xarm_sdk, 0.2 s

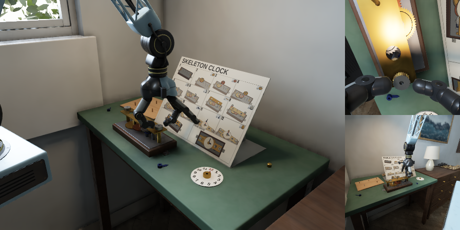R 556 -132 92, 0 0 -100, 83 -56 0, 30, tips 0 -28 158, 30 124 157, 0 25 160, -30 124 157. Base. Camera -81 -659 494, 74 54 -40, 59 -80 0
arm.set_servo_cartesian([556.1, -131.8, 91.8, 180.0, 0.2, 55.9])
arm.set_gripper_position(165)
arm.move_thumb(0.0, -27.6, 157.7)
arm.move_index(30.3, 124.0, 157.3)
arm.move_middle(0.0, 25.3, 160.3)
arm.move_ring(-30.3, 124.1, 157.3)
base.move(0.0, 0.0, 0.0)

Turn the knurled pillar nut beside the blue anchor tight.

arm.set_servo_cartesian([555.9, -131.8, 91.6, 180.2, 0.1, 80.2])
arm.move_thumb(0.0, -28.0, 157.8)
arm.move_index(30.3, 124.5, 156.9)
arm.move_middle(0.0, 25.0, 160.2)
arm.move_ring(-30.3, 123.8, 157.5)
base.move(0.3, 0.0, 0.0)
